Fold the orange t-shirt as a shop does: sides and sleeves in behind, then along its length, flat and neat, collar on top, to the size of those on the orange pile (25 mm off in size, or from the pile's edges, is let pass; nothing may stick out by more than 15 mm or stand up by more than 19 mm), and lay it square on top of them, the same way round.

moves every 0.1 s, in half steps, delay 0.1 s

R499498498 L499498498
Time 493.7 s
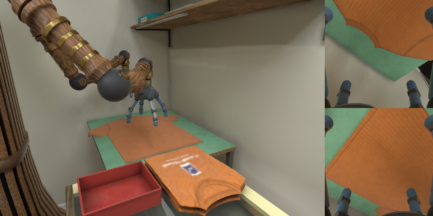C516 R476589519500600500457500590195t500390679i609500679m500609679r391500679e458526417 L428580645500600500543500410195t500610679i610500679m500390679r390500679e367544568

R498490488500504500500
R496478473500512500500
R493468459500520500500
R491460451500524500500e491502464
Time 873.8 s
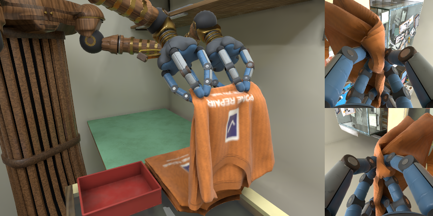C516 R524527379538569438541547578010t500488679i515501681m499517681r489497679e421452356 L555528393524569432586453482010t500513679i517497680m502484680r488502679e517500540

R510506468e501514494 L511506470
R507506476 L508508478
R503508487 L503508487
R499512496 L500510497
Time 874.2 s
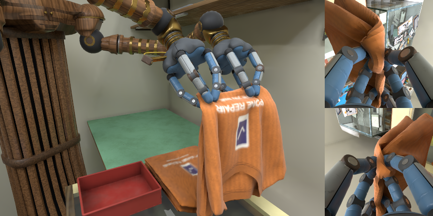C516 R527529372538569438541547578010t500488679i515501681m499517681r489497679e420453354 L557530387524570432586453482010t500513679i517497680m502484680r488502679e517500535

R498516501 L498514501
R495520504 L497520505
R494524505 L495524507
R494524508 L495524507e498512501
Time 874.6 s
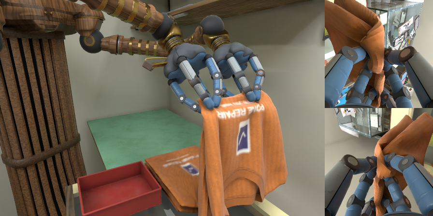C516 R527534372538569438541547578010t500488679i515501681m499517681r489497679e421457354 L557534387524569432586453482010t500513679i517497680m502484680r488502679e516503535

R494522508 L494520508
R494512505 L494510505
hold
hold
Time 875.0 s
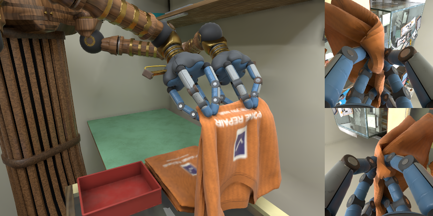C516 R527538374538569438541547578010t500488679i515501681m499517681r489497679e422458354 L557538388524569432586453483010t500513679i517497680m502484680r488502679e516505537

hold
hold
hold
R498498501
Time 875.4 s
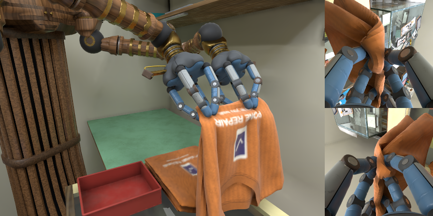C516 R527538374538569438541547578010t500488679i515501681m499517681r489497679e422458354 L557538388524569432586453482010t500513679i517497680m502484680r488502679e516505537

hold
hold
hold
hold
